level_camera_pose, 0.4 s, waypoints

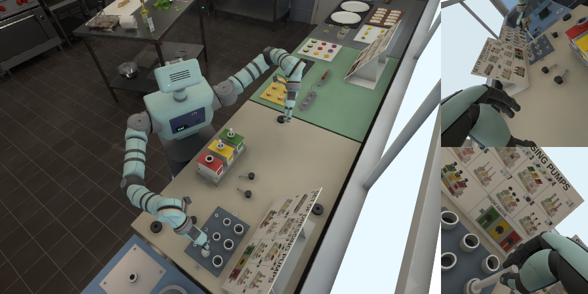R -125 887 289, 0 100 0, 81 0 -58, 5, tips 13 30 105, 20 47 106, 5 49 105. L 246 769 806, 0 100 0, 15 0 99, 46, tips 13 -10 104, 20 -68 106, 5 -68 105. Base. Camera 1019, -5 77 64, 100 7 0
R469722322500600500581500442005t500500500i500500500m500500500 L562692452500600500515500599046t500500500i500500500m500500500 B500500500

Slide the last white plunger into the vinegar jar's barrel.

R469705325502600498585498448000t500506498i499496499m500497499
